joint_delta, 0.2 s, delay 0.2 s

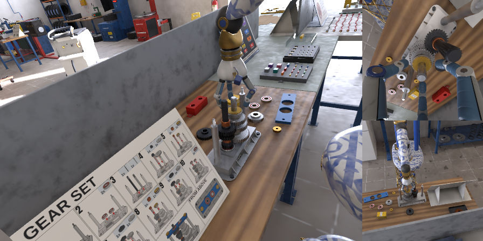R joints 9 26 4 106 -3 48 -9, 506 -47 189, 0 -1 -100, 100 9 0, 62, tips 0 -41 146, 33 19 146, -33 19 146. Torso joints 584. Base. Camera 230 541 555, 56 -63 -54, -81 -57 -17

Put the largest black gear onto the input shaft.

R494508494382508611527521t500491500i509506500m490506500
